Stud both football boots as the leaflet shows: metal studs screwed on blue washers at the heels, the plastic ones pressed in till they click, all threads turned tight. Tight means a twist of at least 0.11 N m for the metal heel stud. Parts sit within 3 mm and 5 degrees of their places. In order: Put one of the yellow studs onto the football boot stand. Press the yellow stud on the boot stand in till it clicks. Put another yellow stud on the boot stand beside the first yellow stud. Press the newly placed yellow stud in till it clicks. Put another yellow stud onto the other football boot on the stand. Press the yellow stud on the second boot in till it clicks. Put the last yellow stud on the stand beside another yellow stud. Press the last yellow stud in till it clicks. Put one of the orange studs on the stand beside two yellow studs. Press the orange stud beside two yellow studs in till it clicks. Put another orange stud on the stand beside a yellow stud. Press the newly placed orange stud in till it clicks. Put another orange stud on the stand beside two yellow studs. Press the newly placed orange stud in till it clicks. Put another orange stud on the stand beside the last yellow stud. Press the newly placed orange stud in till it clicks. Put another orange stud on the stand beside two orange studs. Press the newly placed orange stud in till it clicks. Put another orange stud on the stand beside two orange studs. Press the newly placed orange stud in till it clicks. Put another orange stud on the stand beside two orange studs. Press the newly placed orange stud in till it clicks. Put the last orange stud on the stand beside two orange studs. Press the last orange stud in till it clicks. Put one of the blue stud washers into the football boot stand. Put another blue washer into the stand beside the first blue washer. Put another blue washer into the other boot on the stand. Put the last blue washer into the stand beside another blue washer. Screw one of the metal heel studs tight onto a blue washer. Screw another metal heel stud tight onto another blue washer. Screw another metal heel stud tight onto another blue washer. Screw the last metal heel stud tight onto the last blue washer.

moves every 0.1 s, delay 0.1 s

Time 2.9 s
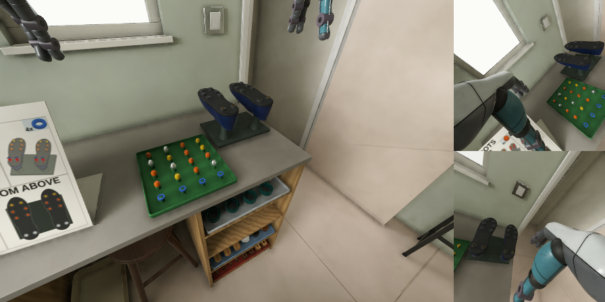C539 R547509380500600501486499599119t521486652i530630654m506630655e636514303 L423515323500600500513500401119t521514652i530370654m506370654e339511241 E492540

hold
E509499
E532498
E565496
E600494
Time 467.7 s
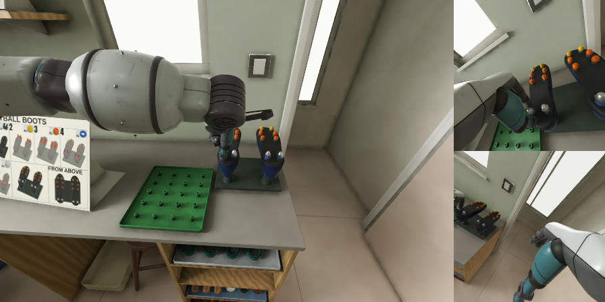C536 R612510303500600501504499600119t521486652i530630654m506630655e671537224 L495584368498600507527507404010t521464653i523421655m509446593e390518318 E503536

hold
L500499500500505500500t500497500i500502500
L501499500500510500500t500495500i500504500
L500499500500509500500t500495500
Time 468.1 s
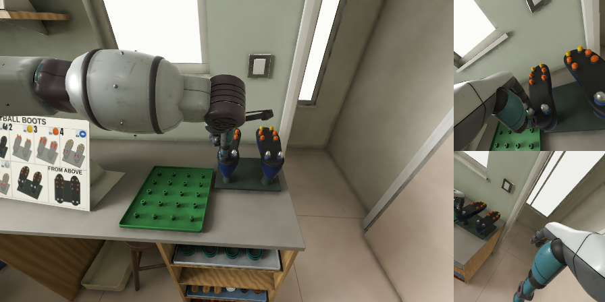C536 R612510303500600501504499600119t521486652i530630654m506630655e671537224 L495584368498600507525507403010t521463653i523421655m509446593e390518318 E503536

Lt499500500i501504500
Lt500501500i501504500
Lt500499500i500499500
Lt501488497i501509497m500500498
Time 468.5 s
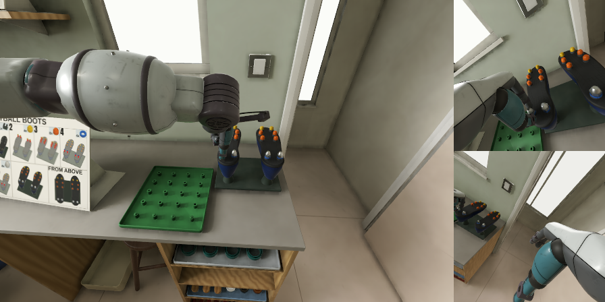C536 R612510303500600501504499600119t521486652i530630654m506630655e671537224 L495584368498600507517507402006t521461654i524425655m509446593e387519317 E503536

L500500500500502500500t502477493i503519493m500501496
L500500501500512500500t504470489i505527489e488500493
L500501501500524500500m500500496
L499501502500536499500t504472489m500500496e465506478
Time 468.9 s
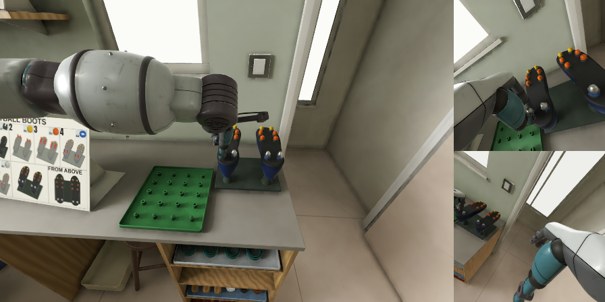C536 R612510303500600501504499600119t521486652i530630654m506630655e671537224 L495584368499600507511507401001t521458653i527428654m509447589e385519315 E503536

L499501502500543499500m500500496
L499501503500543499500t506472490m500500496e467503476
Re501499500 L497501505500539499500t505473490i496519491m500500496
L497501506500536499500
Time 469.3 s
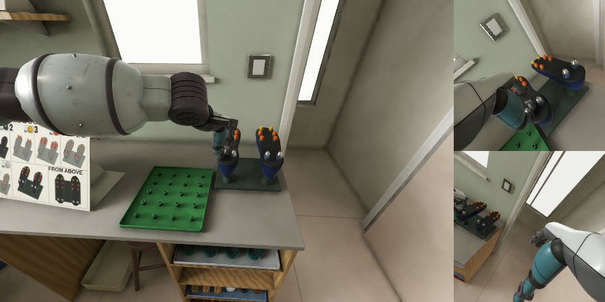C535 R612510303500600501504499600119t521486652i530630654m506630655e671537224 L496584368502600506457506410000t520456652i532434653m509446584e373521308 E503536

L497501506500533498500m500499497
L495501507500528498500e493508495
L495501508500517499500e495504497
L496501507500504499500i503522490m500499498e499501499
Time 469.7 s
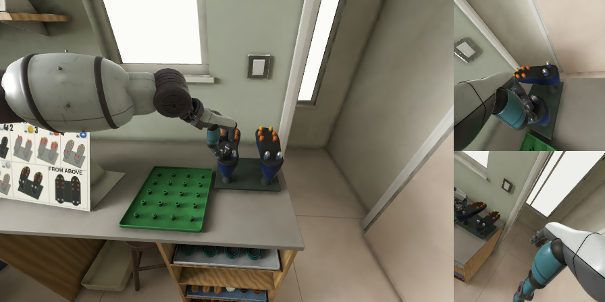C535 R612510303500600501504499600119t521486652i530630654m506630655e671537224 L497584367505600505421507439000t524457653i526431653m509446580e368522304 E503536

L496502506500488500500e500495499
L495502506500479500500e500493499
L495501507501484500500e499496499
Le499498499
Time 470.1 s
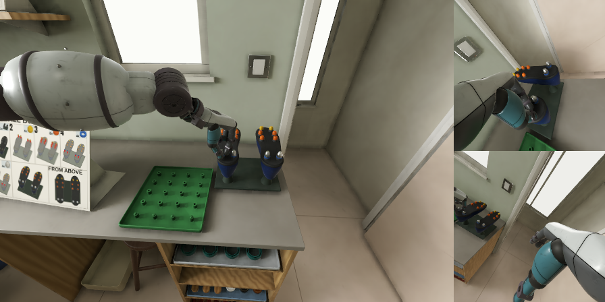C535 R612510303500600501504499600119t521486652i530630654m506630655e671537224 L497584367505600504427507432000t526456653i526432653m509445579e368520304 E503536

hold
L494501507500499500500
hold
hold
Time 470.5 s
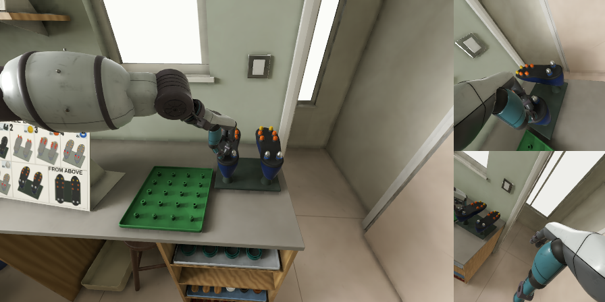C535 R612510303500600501504499600119t521486652i530630654m506630655e671537224 L497584367505600505430507429000t526455653i526432653m509445579e369520304 E503536

Lt499482494i502515494
Lt500495498i501504498
Lt500501500i500499500
hold
Lt498500500
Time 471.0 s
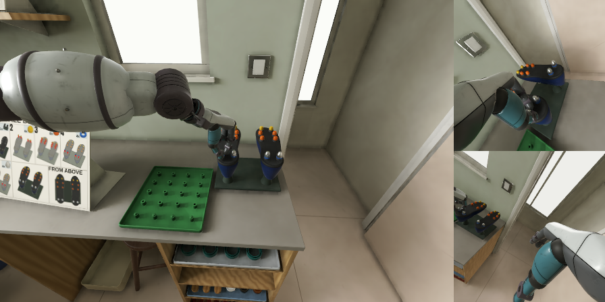C536 R612510303500600501504499600119t521486652i530630654m506630655e671537224 L496584368505600505431507428001t528458653i526429654m509445579e369520304 E503536

Li500501499
Lt496502499i499499499
Lt494506500i498494500m500501505
Lt492507499i497492500m500500507
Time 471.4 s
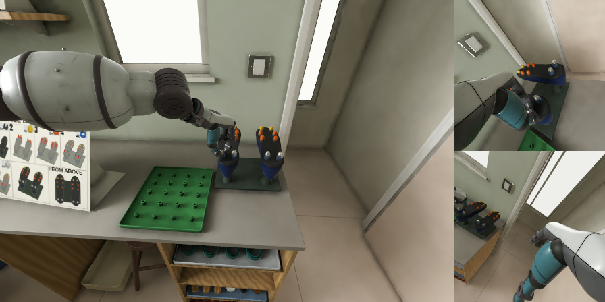C536 R612510303500600501504499600119t521486652i530630654m506630655e671537224 L496584368505600505431507428006t527461653i525426654m509445579e368520304 E503536

Lt493505500i498492501m500500507
Lt497502500i499497501m500503506
Lt500499501m500502505
Lm499500506
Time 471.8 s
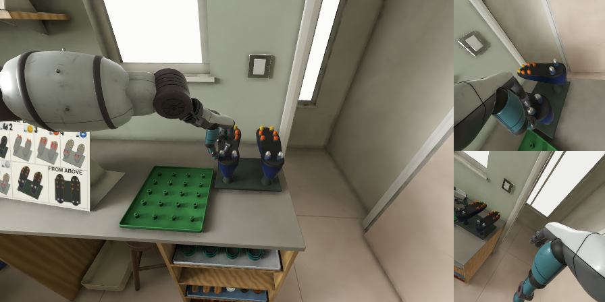C536 R612510303500600501504499600119t521486652i530630654m506630655e671537224 L496584369505600505431507428014t520467653i523418655m509447588e368520303 E503536

Lt501499500
Lm500499502
Lm500499501
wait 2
Lt500498500i500502500
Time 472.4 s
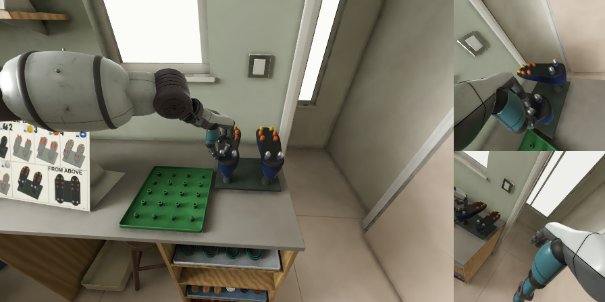C536 R612510303500600501504499600119t521486652i530630654m506630655e671537224 L496584369505600505431507428013t521465653i523419655m508446593e368520303 E503536

Lt501497500i501504499
L500500499500497500500t501491498i501511497m500500497
L500500499500485500500t500499500i500502500m500500499
L501500499500473500500t500501501i500497501m500500501
L501499499501462500500t500503501i499495501
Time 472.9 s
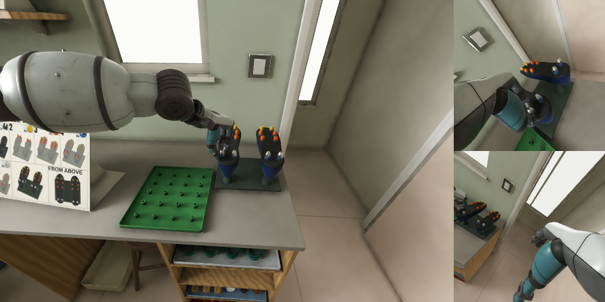C536 R612510303500600501504499600119t521486652i530630654m506630655e671537224 L496584368504600505441507419007t521462653i524424654m508446591e369520304 E503536

L501499499501456500500
L501500499501451501500t500501500i499499500
L501500499500447501500t500499500e553489532
L502500498500445501500t500499500
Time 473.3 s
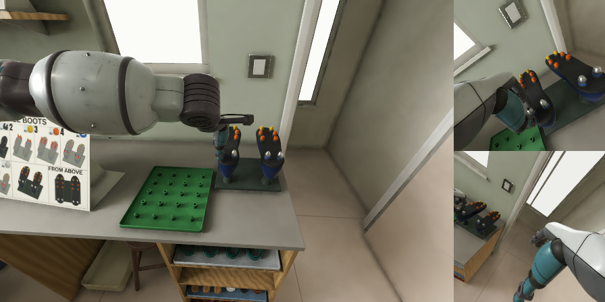C536 R612510303500600501504499600119t521486652i530630654m506630655e671537224 L495584368501600507501507400011t521464653i523420655m508446593e379519311 E503536

L503500498500444502500e568482530
L503501498500450503500e565464520
L502498499500460503500e557453509
L501497499500474503500e539465503
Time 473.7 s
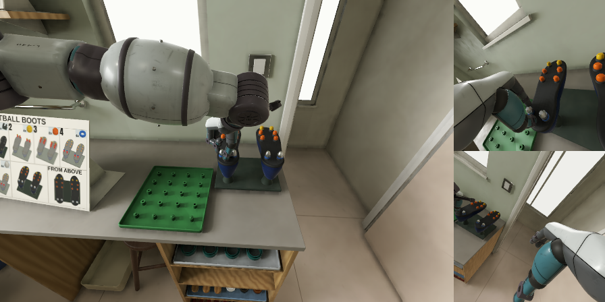C536 R612510303500600500504499600119t521486652i530630654m506630655e671537224 L496584367497600505568506427010t521463653i523420655m508446593e403511322 E503536

L500498499500488502500
hold
hold
hold
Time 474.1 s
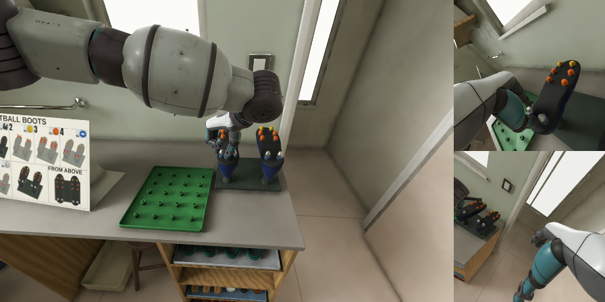C536 R612510303500600501504499600119t521486652i530630654m506630655e671537224 L496584367495600505579507439010t521463653i523420655m508446593e413502323 E503536

hold
hold
hold
L499500501t500498500i500501500e501493498
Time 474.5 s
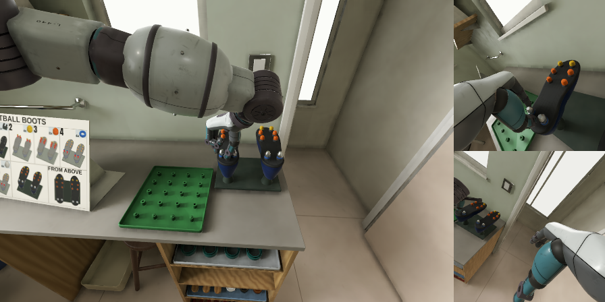C536 R612510303500600501504499600119t521486652i530630654m506630655e671537224 L496584367494600505579507439010t521463653i523420655m508446593e413502323 E503536

L498500501t500495500i500504500e502489497
Lt500494500i500505500
Lt500499500i501505500
Li501505500
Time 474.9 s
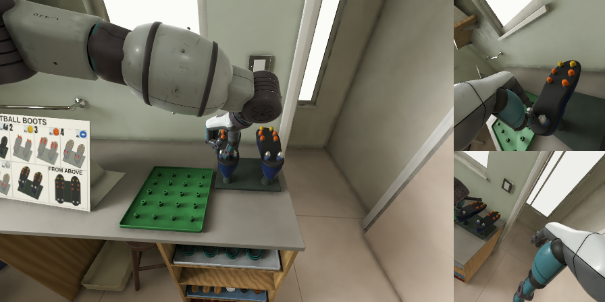C536 R612510303500600501505499600119t521486652i530630654m506630655e671537224 L495584367494600505579507439005t521460654i524424655m508446593e414500323 E503536

Lt501493498i501505499m500500499
Lt502481495i502515495m500500497
L500500500500502500500t503471490i504524490m500501496
L500500500500513500500t504469488i505526488m500500496
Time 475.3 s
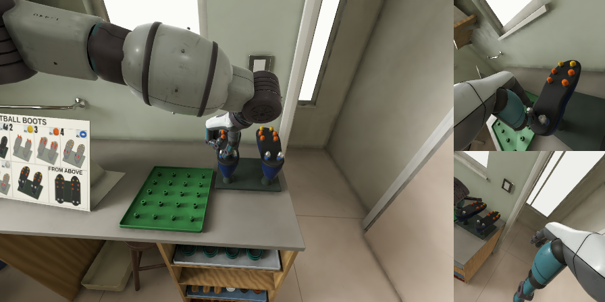C536 R612510303500600501504499600119t521486652i530630654m506630655e671537223 L495584367494600505579507439002t521459653i524427655m508445591e414500322 E503536

L499500501500526500500t504469488i505527488m500500496e475496490
L498500502500539500500m500500496
L498500502500546500500i499527488m500500496e449500479
L498500502501544499500m500500496
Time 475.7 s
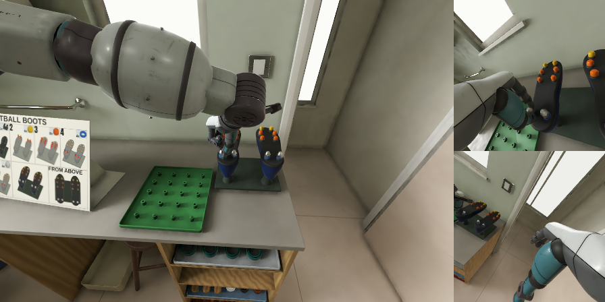C536 R612510303500600501504499600119t521486652i530630654m506630655e671537224 L495584368496600506547507412001t522458653i529427655m508446586e405499319 E503536

L498500502501536499500
L499500502501521499500m500500496
L500501501500507499500e491501495
L501501501500491499500
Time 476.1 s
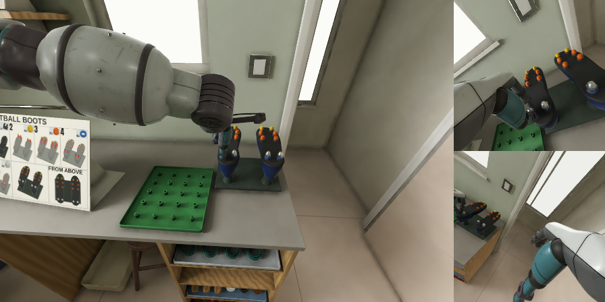C536 R612510303500600501504499600119t521486652i530630654m506630655e671537224 L495584368498600507509507401002t527458654i527427655m509446582e389501312 E503536

L501500501500480499500m500499498
L501500501501484500500
hold
hold
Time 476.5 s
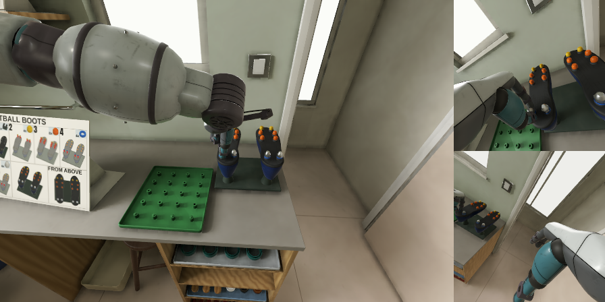C536 R612510303500600501504499600119t521486652i530630654m506630655e671537224 L495584368498600507527507404002t524458654i528427655m509445579e393500315 E503536

L499500501500500500500
hold
Lt501477492i501522491
Lt500492498i499507498
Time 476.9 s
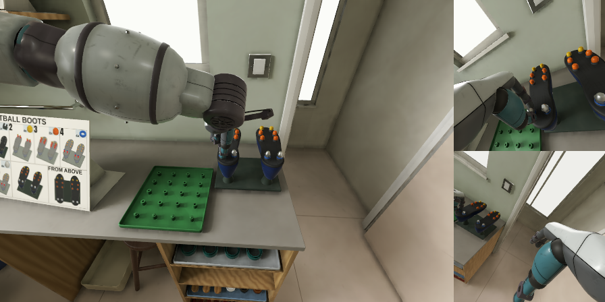C536 R612510303500600501504499600119t521486652i530630654m506630655e671537224 L495584368498600507528507404002t524458654i528427655m509445579e394500315 E503536

Lt500501500i500499500
hold
Li501499500
Lt500500499i500499500
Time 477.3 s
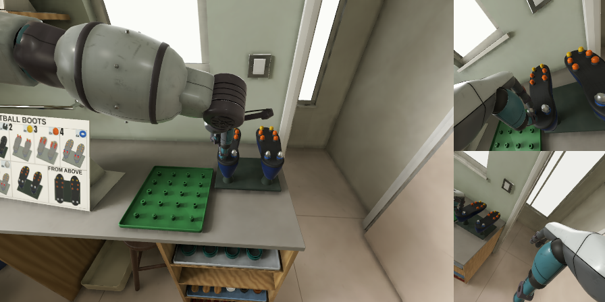C536 R612510303500600501504499600119t521486652i530630654m506630655e671537224 L495584368498600507528507404006t524461654i528425655m509445579e394500315 E503536

Lt500502500i500497500
Lt499506500i499494500m500501504
Lt498506500i497495500m500501508
Lt498503500i497497500m500502509
Li497499500m500500508
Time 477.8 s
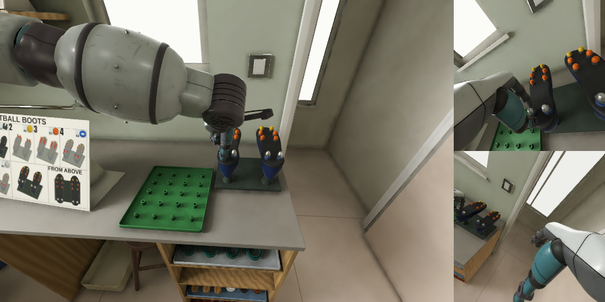C536 R612510303500600501504499600119t521486652i530630654m506630655e671537224 L495584368498600507527507404014t523467654i526420655m509446585e394500315 E503536

Lt499499500m500500506
Lm500500503
Lm500499502
hold
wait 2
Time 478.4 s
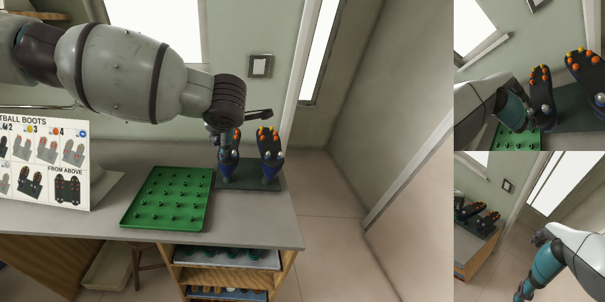C536 R612510303500600501504499600119t521486652i530630654m506630655e671537224 L495584368498600507527507404014t522466654i523419655m509446592e394500315 E503536

hold
L500494500t500501500i499498500e501494498
L500486500t500505500i499494500e500490496
L498477496500502500500t500508499i499491499e495488492
L494472490500504500500t500510499i499490499e486487487
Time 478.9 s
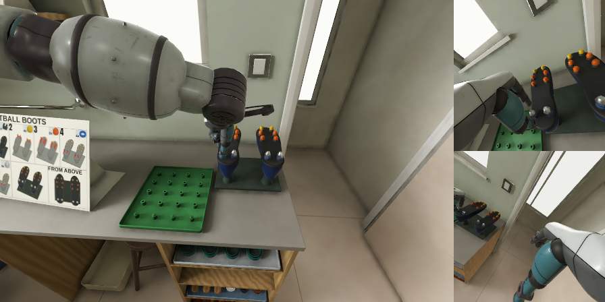C536 R612510303500600501504499600119t521486652i530630654m506630655e671537224 L495580368498600507527507404019t521469654i523415655m509445593e394498314 E503536

L486473478500509500500t500507500e472490479
L477479467500514500500i499497500e457495470
L469487460499518500500e446504463
L463491461499521500500e437512455
